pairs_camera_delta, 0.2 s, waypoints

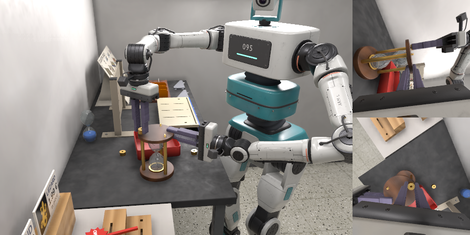R -121 39 1013, 0 91 42, -83 -23 51, 23. L -19 52 1041, -87 -21 44, 0 -91 -42, 10. Base. Camera 645, 0 -91 -42

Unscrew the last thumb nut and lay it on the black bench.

R: position x=+0 y=-1 z=+0 rotation rx=+0.1 ry=-25.0 rz=-11.5 grip=-23 | L: position x=+0 y=+0 z=-1 rotation rx=+0.0 ry=-0.3 rz=+0.1 grip=-9 | base forward=+0 left=+0 turn_left=+0.0
